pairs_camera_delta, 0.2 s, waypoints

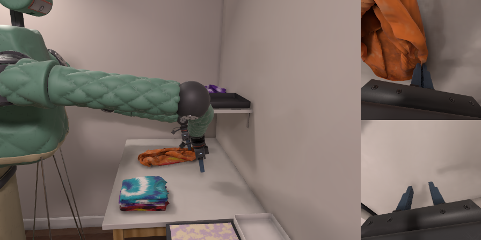R 111 246 1333, 15 94 31, -2 -31 95, 40. L 63 190 1751, 22 95 21, 20 -25 95, 3. Base. Camera 1472, 2 -96 -27

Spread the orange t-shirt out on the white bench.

R: position x=-1 y=+0 z=+1 rotation rx=-0.1 ry=+0.0 rz=+0.0 | L: position x=+0 y=+0 z=+1 rotation rx=-0.1 ry=+0.1 rz=+0.0 grip=-2 | base forward=+1 left=-3 turn_left=+0.0
